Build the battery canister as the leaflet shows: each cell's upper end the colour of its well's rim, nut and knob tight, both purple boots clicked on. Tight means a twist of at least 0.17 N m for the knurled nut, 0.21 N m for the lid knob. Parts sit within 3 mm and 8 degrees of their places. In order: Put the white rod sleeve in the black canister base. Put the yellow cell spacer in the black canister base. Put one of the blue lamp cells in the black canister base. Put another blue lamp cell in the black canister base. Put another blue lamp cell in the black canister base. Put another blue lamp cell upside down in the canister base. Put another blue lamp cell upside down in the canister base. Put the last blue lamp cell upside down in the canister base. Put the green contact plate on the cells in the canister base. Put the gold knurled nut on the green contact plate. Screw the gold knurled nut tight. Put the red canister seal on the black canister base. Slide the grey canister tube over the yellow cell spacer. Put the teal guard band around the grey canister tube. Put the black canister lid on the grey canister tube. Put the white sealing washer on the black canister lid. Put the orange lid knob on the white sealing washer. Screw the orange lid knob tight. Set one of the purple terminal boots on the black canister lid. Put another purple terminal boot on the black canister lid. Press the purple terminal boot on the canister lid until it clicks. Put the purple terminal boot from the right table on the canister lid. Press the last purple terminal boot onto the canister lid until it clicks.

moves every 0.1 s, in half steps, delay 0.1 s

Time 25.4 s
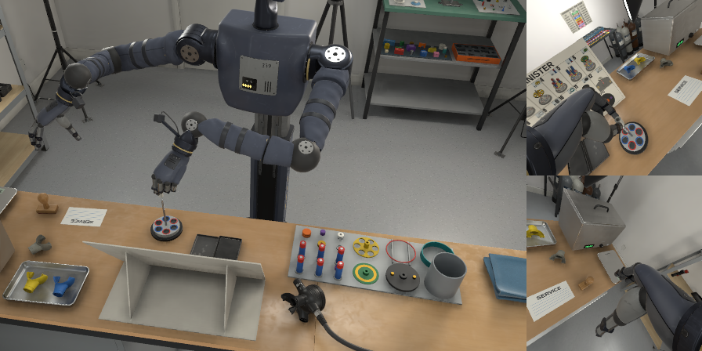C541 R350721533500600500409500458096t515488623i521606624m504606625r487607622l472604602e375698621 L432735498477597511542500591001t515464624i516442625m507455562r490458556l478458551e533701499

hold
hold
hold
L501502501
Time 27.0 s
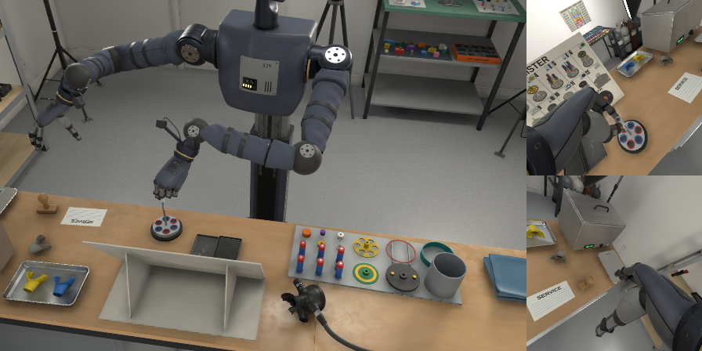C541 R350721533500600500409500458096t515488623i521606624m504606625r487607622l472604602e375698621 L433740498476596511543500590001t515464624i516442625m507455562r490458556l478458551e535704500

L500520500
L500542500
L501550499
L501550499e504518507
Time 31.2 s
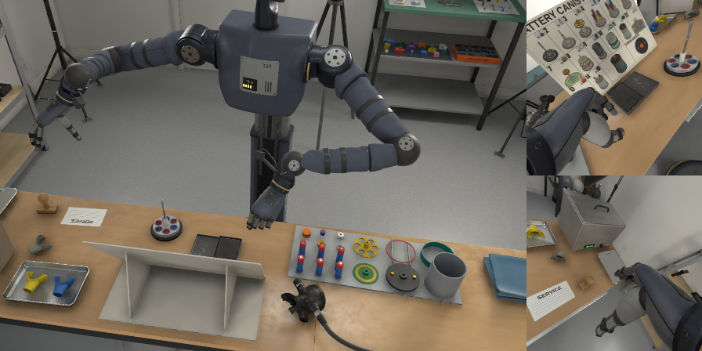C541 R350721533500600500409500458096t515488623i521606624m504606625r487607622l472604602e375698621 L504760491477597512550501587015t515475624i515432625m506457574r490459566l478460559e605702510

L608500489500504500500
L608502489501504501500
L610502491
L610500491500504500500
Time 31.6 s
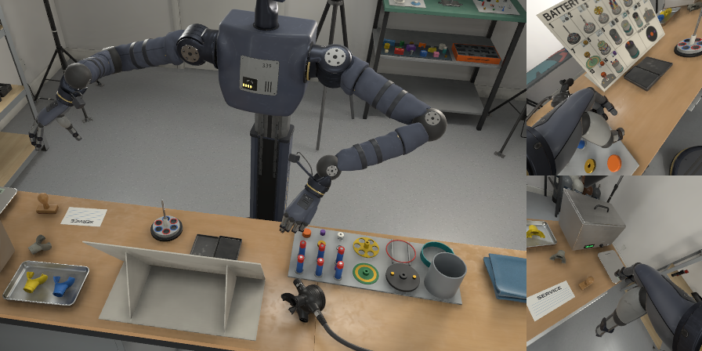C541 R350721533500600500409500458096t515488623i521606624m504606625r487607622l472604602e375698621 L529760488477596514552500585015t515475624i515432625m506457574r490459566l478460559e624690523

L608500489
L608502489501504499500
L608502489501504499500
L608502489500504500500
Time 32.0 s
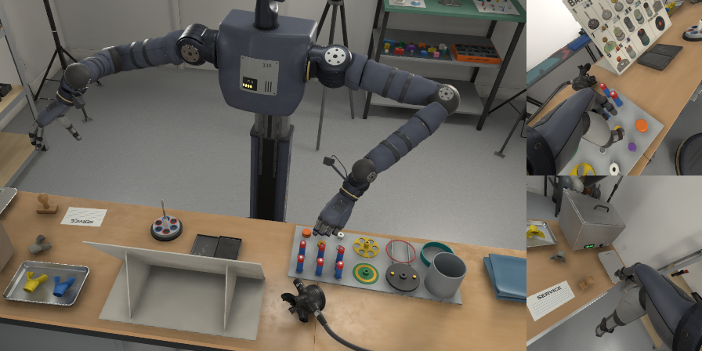C541 R350721533500600500409500458096t515488623i521606624m504606625r487607622l472604602e375698621 L553760486478596515555500584015t515475624i515432625m506457574r490459566l478460559e635679539

L610502491500504500500
L610502491500504500500
L604500490500504500500
L583500493500504500500
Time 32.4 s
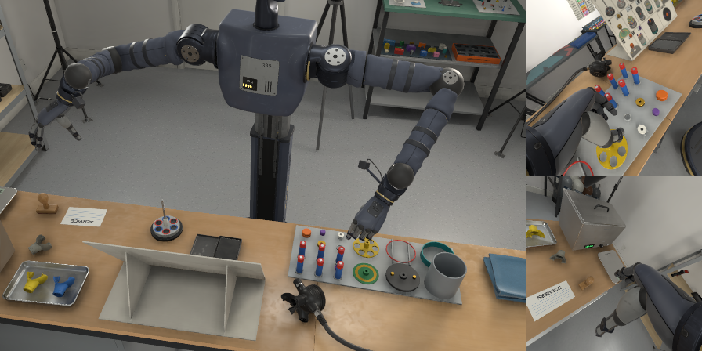C541 R350721533500600500409500458096t515488623i521606624m504606625r487607622l472604602e375698621 L578761483478597515556500583015t515475624i515432625m506457574r490459566l478460559e639672550

L557500495
L530500497
hold
hold
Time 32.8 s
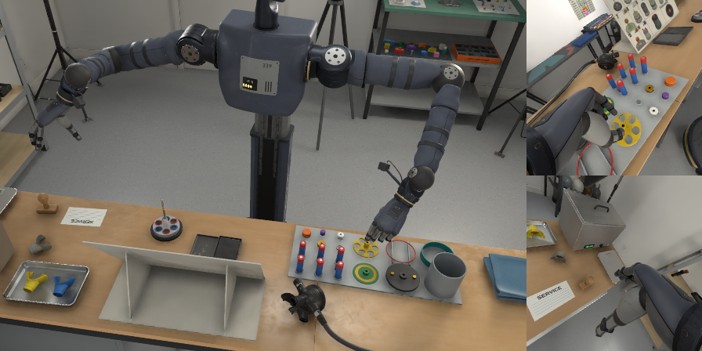C541 R350721533500600500409500458096t515488623i521606624m504606625r487607622l472604602e375698621 L588761482478596515557500582015t515475624i515432625m506457574r490459566l478460559e640671554

hold
hold
hold
L499522501
L499542501499502499500
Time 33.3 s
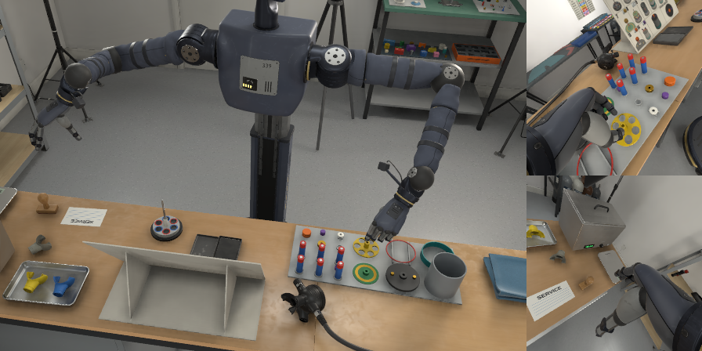C541 R350721533500600500409500458096t515488623i521606624m504606625r487607622l472604602e375698621 L588761482479596515558500582015t515475624i515432625m506457574r490459566l478460559e640671554

L497546500
L499540499t501496500i500503500
L500526500t501495500i500504500
L501510501i500504500
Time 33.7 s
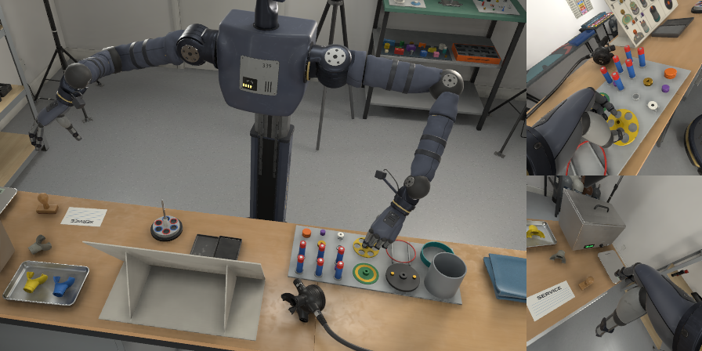C541 R350721533500600500409500458096t515488623i521606624m504606625r487607622l472604602e375698621 L588770482479597515558500581015t515474624i516433625m506457574r490459566l478460559e639674549

L500504503t500496500i500504500
Lt500496500i500504500
Li500505500
Lt500496500i500505500
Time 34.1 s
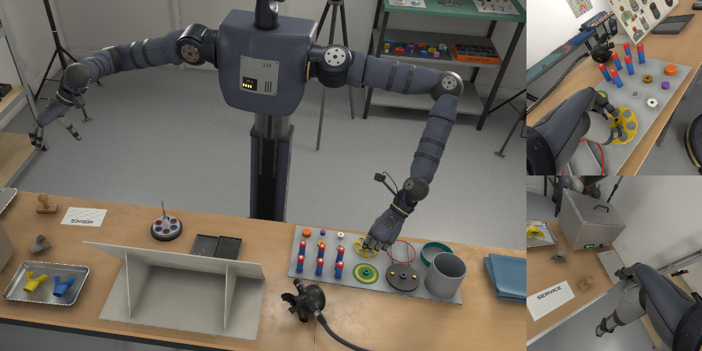C541 R350721533500600500409500458096t515488623i521606624m504606625r487607622l472604602e375698621 L588772483479597515558500581006t515469624i516438625m506457574r490459566l478460559e638674548

Lt499496500i500505500
L500498500t500495498i501506498m500500499r500500499
Lt501488496i502512495m501500497r500500497l501500498
Lt502482493i503517492
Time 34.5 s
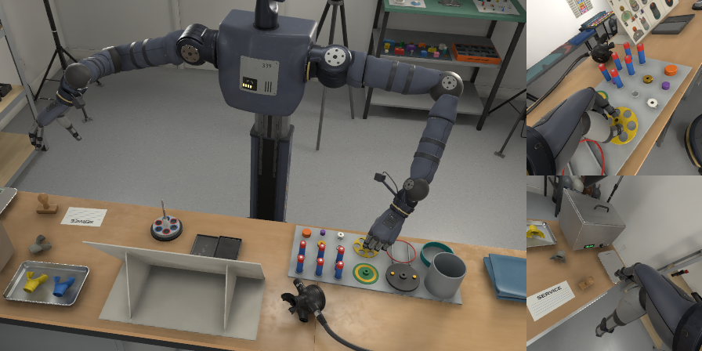C541 R350721533500600500409500458096t515488623i521606624m504606625r487607622l472604602e375698621 L588771483479597515558500581003t515467625i516440626m506457574r490459566l478460559e639674548

L499496499m500500497r500500497l501500497
L493476501t503482494i503516494m500500497r500500497
L480456502m500500497l500500498
L446456505500502500500m500500497r500500497l500500498
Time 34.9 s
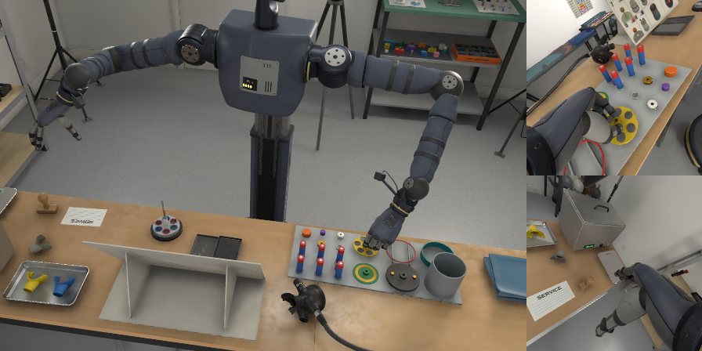C541 R350721533500600500409500458096t515488623i521606624m504606625r487607622l472604602e375698621 L587769483479597515558500581002t515466624i516442625m506456571r490460562l479460556e639673549

L413468508
L398478508501504501500m500500497r500499497l500499498
L396480507501504501500
L396480507500504500500m500500497r500499497l500499498
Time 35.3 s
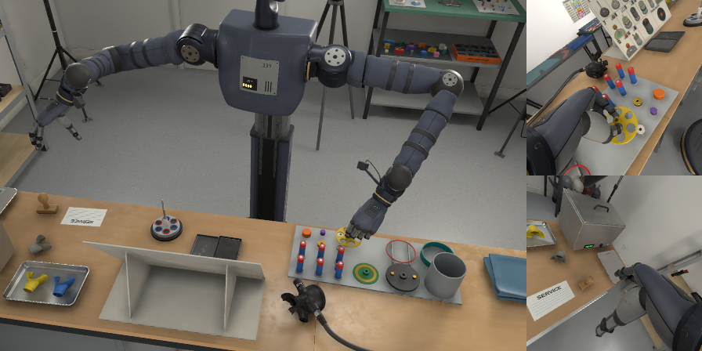C541 R350721533500600500409500458096t515488623i521606624m504606625r487607622l472604602e375698621 L570762484479597515560500580001t515465624i517441625m506456567r490460559l479460554e638674548

L398478508
L396478510500502500500m500499497r500499498l500499498e476520443
L396478510500504500500
L396476507
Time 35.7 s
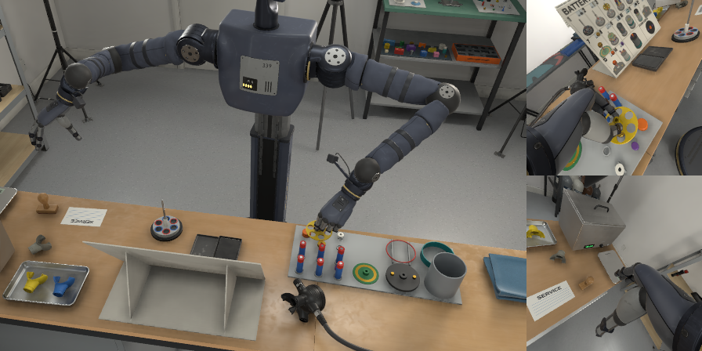C541 R350721533500600500409500458096t515488623i521606624m504606625r487607622l472604602e375698621 L547757487480597516562500578002t515465624i517441625m507456564r490459557l478459552e634679537

L398480508501502501500
L398480508501504501500
L399478510500504500500e439528429
L398478508e430526428
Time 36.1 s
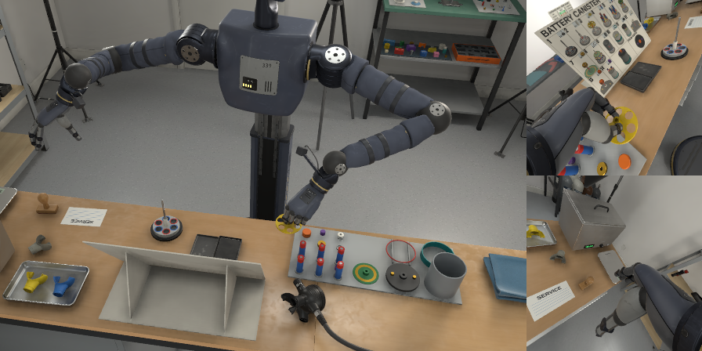C541 R350721533500600500409500458096t515488623i521606624m504606625r487607622l472604602e375698621 L524752488480597517564500577002t515465624i517441625m507455563r490458556l478458551e624686523

L398478508499502501500e423524432
L396478510500504500500
L398478508500504500500
L399480510500504500500
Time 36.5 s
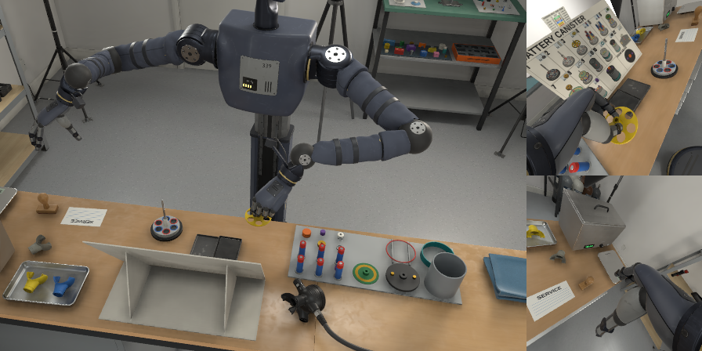C541 R350721533500600500409500458096t515488623i521606624m504606625r487607622l472604602e375698621 L501747491481597517566500575002t515465624i517441625m507455563r490458556l478458551e607691507

L398478508499504501500
L398478508499504501500e400504458
L399478510e397496463
L397478511500502500500
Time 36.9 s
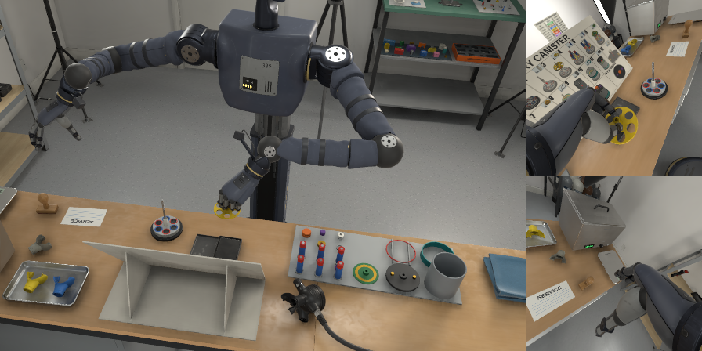C541 R350721533500600500409500458096t515488623i521606624m504606625r487607622l472604602e375698621 L478743493481597518568500573002t515465624i517441625m507455563r490458556l478458551e585694497

L396478510500504500500
L398478508500504500500
L400478509499504501500t504483494r499499500e398490494
L400478509499504501500e399488501
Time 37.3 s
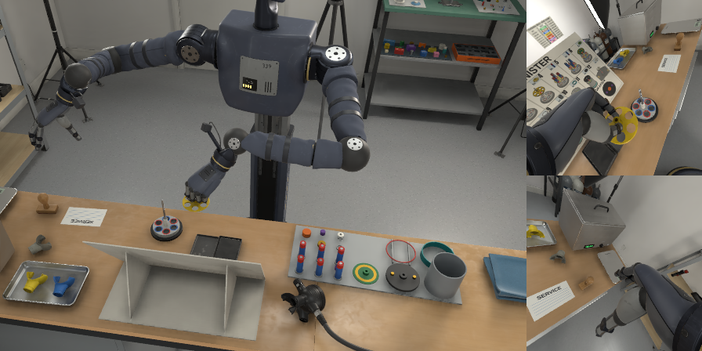C541 R350721533500600500409500458096t515488623i521606624m504606625r487607622l472604602e375698621 L455738495482597519570499571002t515465624i517441625m507455563r490458556l478458551e562693492

L406482509e405488507
L429496507e429496510
L456510505499502501500e460504509
L482510500
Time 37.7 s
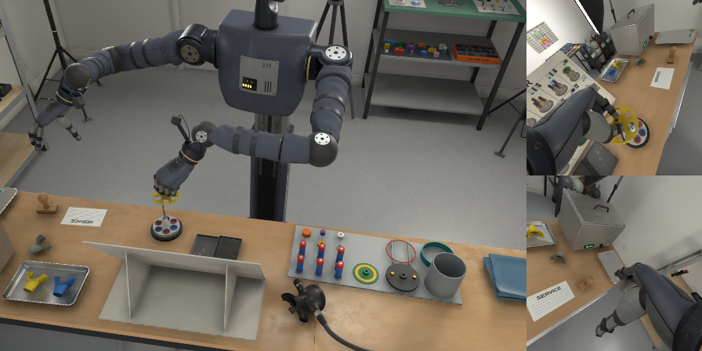C541 R350721533500600500409500458096t515488623i521606624m504606625r487607622l472604602e375698621 L435735497483597519572499570002t516465624i517441625m507455563r490457556l478458551e542691493

L497504500
hold
hold
hold
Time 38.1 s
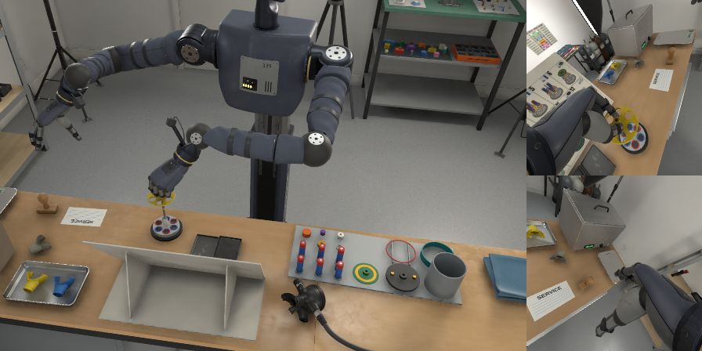C541 R350721533500600500409500458096t515488623i521606624m504606625r487607622l472604602e375698621 L433736497482597519572500569002t516465624i517441625m507455563r490457556l478458551e540692494

L500500500500490500500
L500500503499482499500
L500500506499482499500
L500500503499484499500
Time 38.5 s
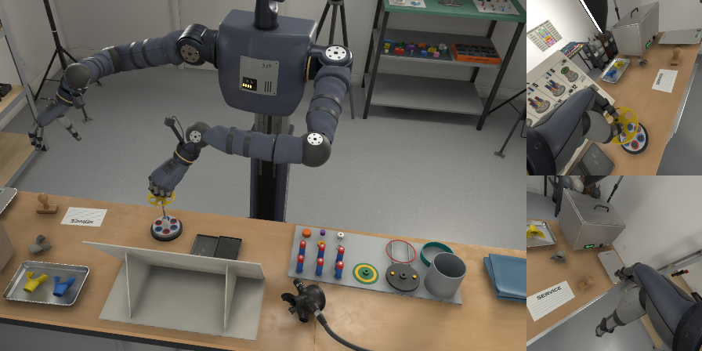C541 R350721533500600500409500458096t515488623i521606624m504606625r487607622l472604602e375698621 L432736497481597517567500574002t516465624i517441625m507455563r490457556l478458551e539692494

L501500501499490499500
hold
L500498500
L500498500
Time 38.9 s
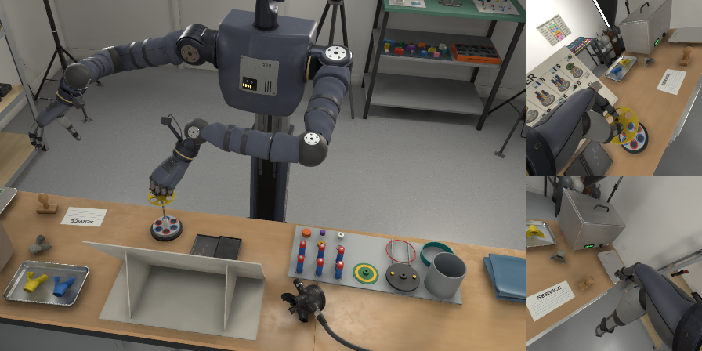C541 R350721533500600500409500458096t515488623i521606624m504606625r487607622l472604602e375698621 L432737498481597515561500579002t516465624i517441625m507455563r490457556l478458551e537692495

hold
hold
L500502500
L500508500
L500510500
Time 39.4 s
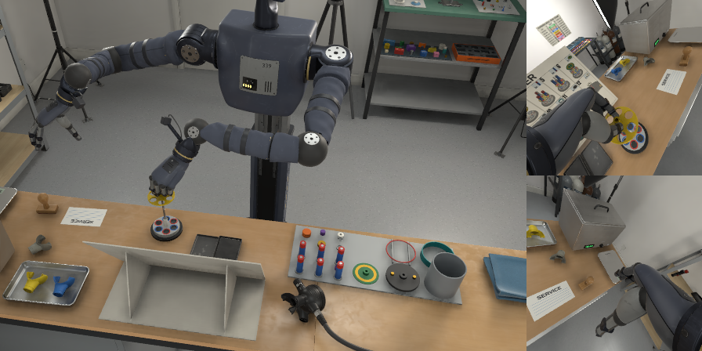C541 R350721533500600500409500458096t515488623i521606624m504606625r487607622l472604602e375698621 L432737498481597515561500579002t516465624i517441625m507455563r490457556l478458551e537692495

L500510500499500499500
L500510500
L500510500
L500510500
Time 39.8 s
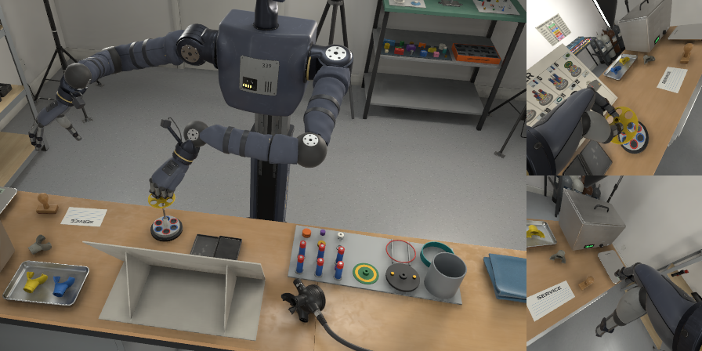C541 R350721533500600500409500458096t515488623i521606624m504606625r487607622l472604602e375698621 L432739498482597514561500579002t516465624i517441625m507455563r490457556l478458551e537693495

L500512500
hold
L500504500
hold
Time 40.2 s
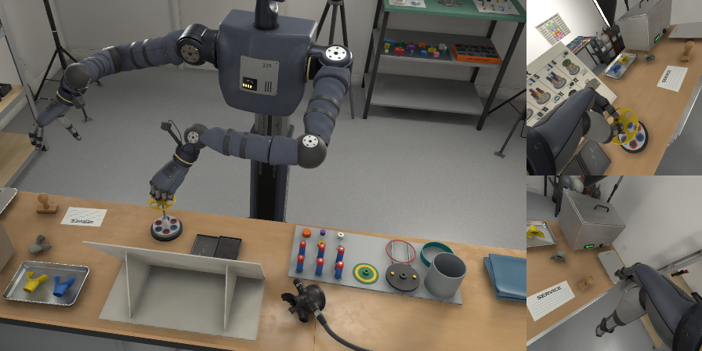C541 R350721533500600500409500458096t515488623i521606624m504606625r487607622l472604602e375698621 L432741498482597514561500579002t517465624i517441625m507455563r490457556l478458551e536695496

hold
L500518500
L501538499
L501548499e503520506
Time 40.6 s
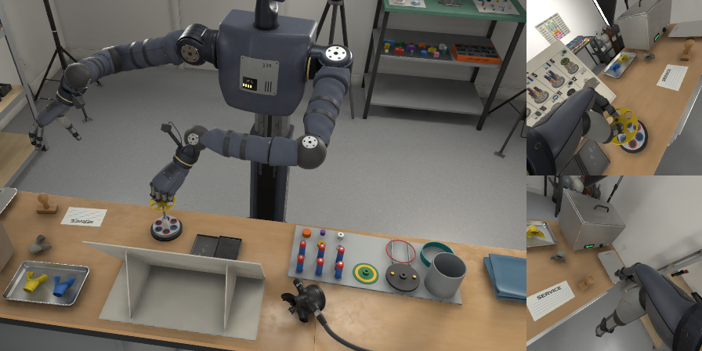C541 R350721533500600500409500458096t515488623i521606624m504606625r487607622l472604602e375698621 L432744498482597514561500579002t517465624i517442625m507455563r490457556l478458551e536696496

L499548499e501520507
L499548499e500522508
L500546500e500522508
L500540500
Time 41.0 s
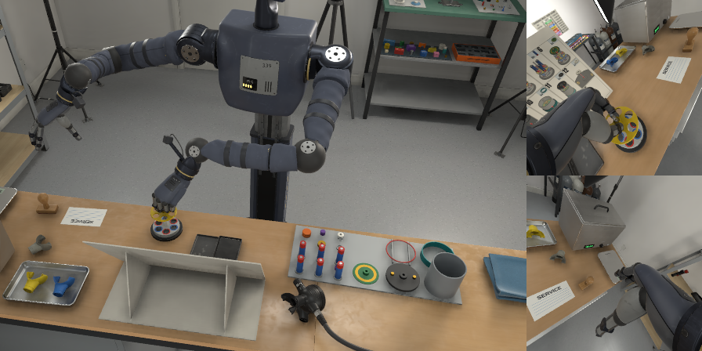C541 R350721533500600500409500458096t515488623i521606624m504606625r487607622l472604602e375698621 L432755498482597514561500579002t517466624i517442625m507455563r490457556l478458551e537700498

L500528500t501486496i501512496
L500514500t500495499i500504499
L499504499t500501500i500499500
Lt500502500i500498500
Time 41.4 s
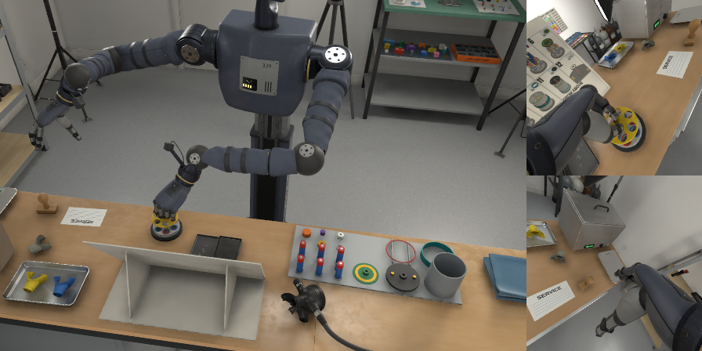C541 R350721533500600500409500458096t515488623i521606624m504606625r487607622l472604602e375698621 L432760498482597514561500579003t516467624i516441625m507455563r490457556l478458551e536704499

Lt500503500i500497500
Lt501503500i500496500
Lt500504500i500495500m500501505r500501502l500502504
Lt499503500i499496500m500501504r500502506l500501503
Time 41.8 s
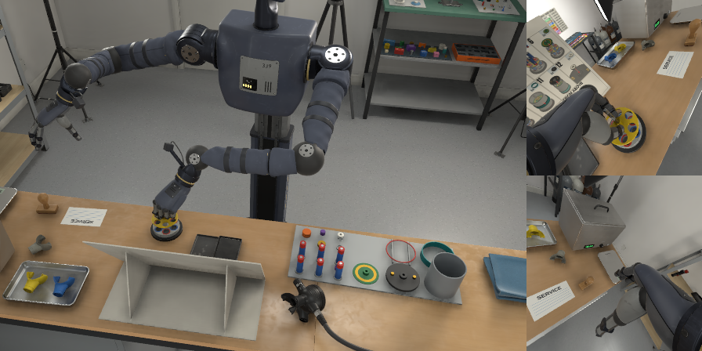C541 R350721533500600500409500458096t515488623i521606624m504606625r487607622l472604602e375698621 L432760498482597514561500579009t517470625i516438625m507455563r490457556l478458551e536704499

Li499497500m500501508r500501504l501502506
hold
Lm500499504r500500502l500500503
Lm500500502l500500502
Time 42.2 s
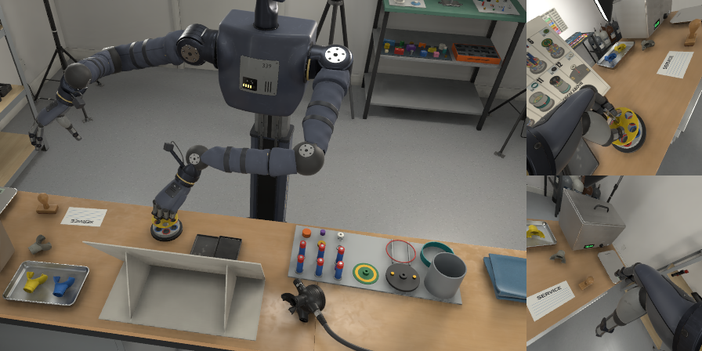C541 R350721533500600500409500458096t515488623i521606624m504606625r487607622l472604602e375698621 L432760498482597514561500579013t516473625i515434625m507457571r490459561l478461557e536704499

Lm500500502r500500502
Lr500500502
Lm499500502r500500502l501500501
Lr500500502l501500501
hold
L503496500r500501501
L509476498500502500500
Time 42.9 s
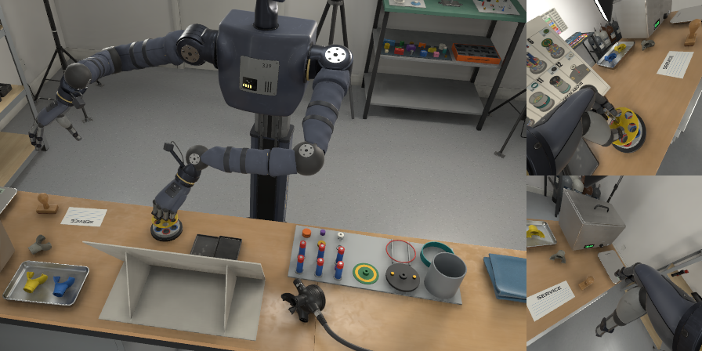C541 R350721533500600500409500458096t515488623i521606624m504606625r487607622l472604602e375698621 L432760498482597514561500579013t515473625i515433625m506457574r490459565l479461559e536704499

L520458493t500502500i500498500r500501501
L553466482497504500500
L585486472496506496500e581478476
L598496466496508496500e592476480
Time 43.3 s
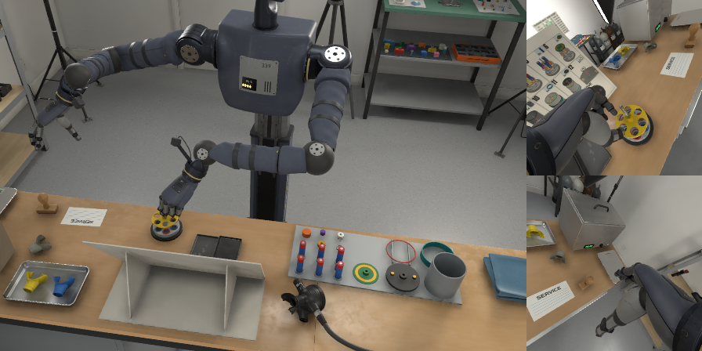C541 R350721533500600500409500458096t515488623i521606624m504606625r487607622l472604602e375698621 L440753495483598513563501577015t515475625i515432625m506457574r490460566l479461559e543701496

L600498464496508496500e596480487
L598498466496508496500e594480494
L597496467496508496500e594476500
L597498467496508496500
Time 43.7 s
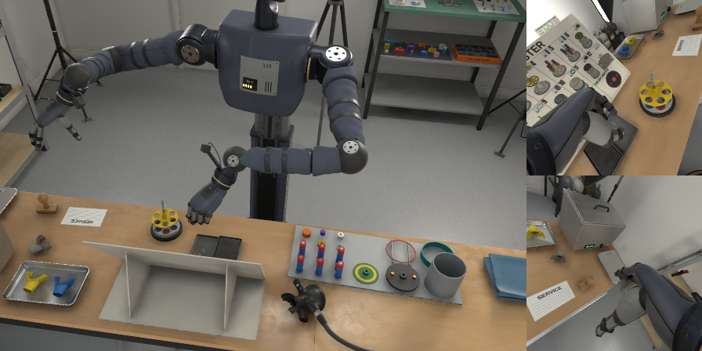C541 R350721533500600500409500458096t515488623i521606624m504606625r487607622l472604602e375698621 L463753487486599510568502573016t515475625i515432625m506457574r490460566l479461559e564696493

L597498467499508496500
L598496466497508497500
L598498466496506496500e584470522
L597498467496506496500e579468526
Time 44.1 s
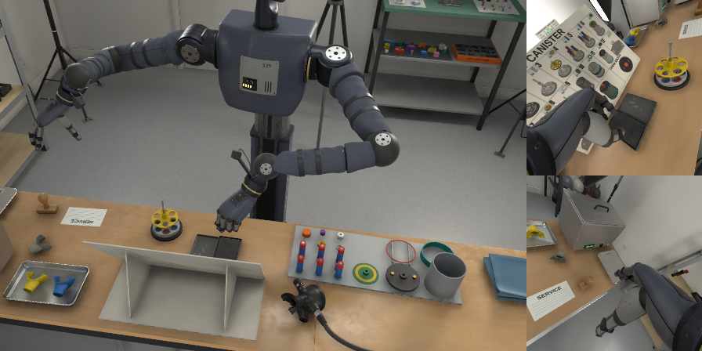C541 R350721533500600500409500458096t515488623i521606624m504606625r487607622l472604602e375698621 L485752479490599508572502569016t515475625i515432625m506457574r490460566l479461559e585691496

L597496467496508496500e576470531
L597498467497508494500e570472534
L598498466496508496500e565472536
L598498466496508496500
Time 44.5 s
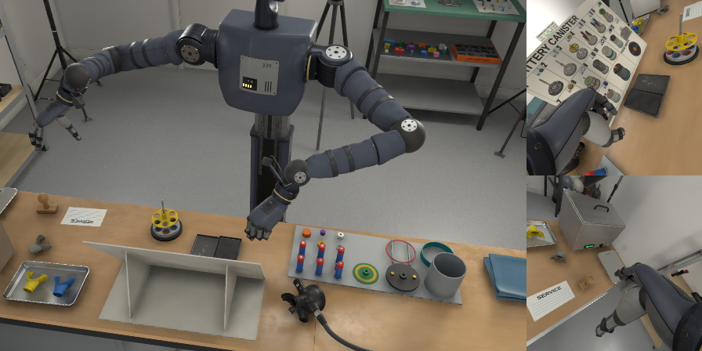C541 R350721533500600500409500458096t515488623i521606624m504606625r487607622l472604602e375698621 L506752471494600505576501565016t515475625i515432625m506457574r490460566l479461559e602684502

L598496466496506496500
L598498466496506496500
L597498467496508496500
L597498467496508496500
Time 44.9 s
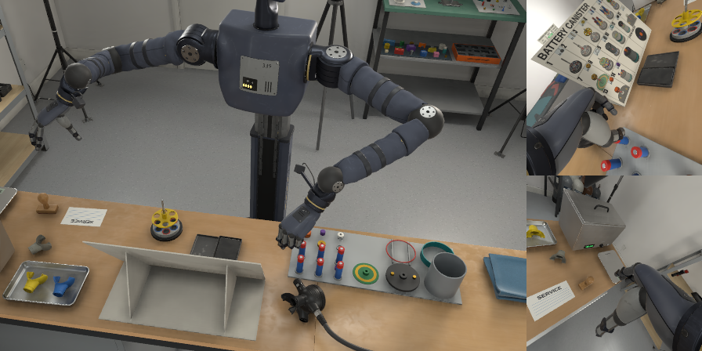C541 R350721533500600500409500458096t515488623i521606624m504606625r487607622l472604602e375698621 L528751463497600502579501561016t515475625i515432625m506457574r490460566l479461559e615680512

L592498468497508497500
L574498474497506497500
L551498482497504497500
L525500491e505494506
